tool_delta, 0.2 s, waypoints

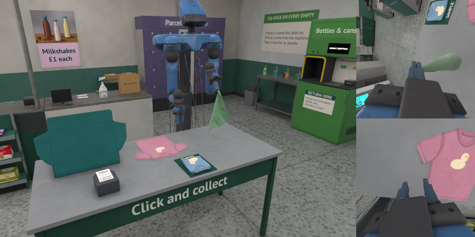R 10 667 1759, 6 99 -12, -70 -5 -71, 40. L 295 402 1772, 18 66 -73, -35 74 58, 1. Base. Camera 830, 0 34 94, 100 1 0

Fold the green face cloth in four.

R500500499 L500500500499499500501 B500500500
